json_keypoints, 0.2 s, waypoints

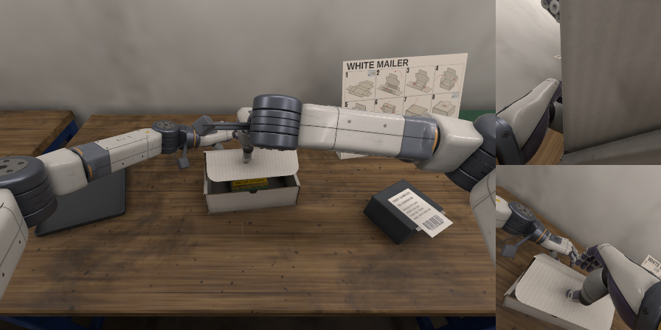R 553 7 189, 23 11 -97, 97 10 24, 53, tips 15 11 124, 21 80 125, 4 79 125, -13 80 122, -28 82 109. L 684 25 60, 23 -56 -80, -22 77 -60, 34, tips 15 -22 125, 21 -71 125, 4 -72 126, -13 -72 121, -27 -74 110. Base. Head 0 45. Camera 131 0 547, 71 0 -71, 0 -100 0
{"right": {"points": [525.2, -5.9, 305.0, 517.4, 3.8, 180.2, 588.0, 10.8, 197.7], "thumb": [14.6, 11.2, 124.4], "index": [21.2, 79.7, 125.1], "middle": [4.0, 79.1, 125.1], "ring": [-12.8, 80.1, 121.7], "little": [-27.9, 81.7, 109.0]}, "left": {"points": [656.4, 92.0, 155.2, 677.7, 45.3, 43.4, 689.5, 3.7, 76.2], "thumb": [14.9, -22.1, 125.0], "index": [21.1, -71.3, 125.2], "middle": [4.0, -71.6, 125.6], "ring": [-12.6, -71.9, 121.3], "little": [-27.2, -73.8, 109.6]}, "base": [0.0, 0.0, 0.000], "head": [0.000, 0.785]}

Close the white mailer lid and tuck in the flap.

{"right": {"points": [532.0, -5.6, 270.6, 536.7, 4.7, 147.4, 593.9, 10.6, 164.7], "thumb": [15.1, 15.2, 124.4], "index": [21.1, 80.3, 124.9], "middle": [3.7, 78.7, 125.2], "ring": [-12.8, 80.2, 121.8], "little": [-27.8, 80.9, 109.4]}, "left": {"points": [657.1, 91.9, 154.8, 678.4, 45.4, 42.8, 690.4, 3.5, 75.9], "thumb": [14.8, -22.3, 124.7], "index": [21.3, -71.8, 125.4], "middle": [4.0, -72.1, 124.8], "ring": [-12.6, -71.6, 121.2], "little": [-27.1, -73.9, 109.6]}, "base": [0.0, 0.3, 0.000]}
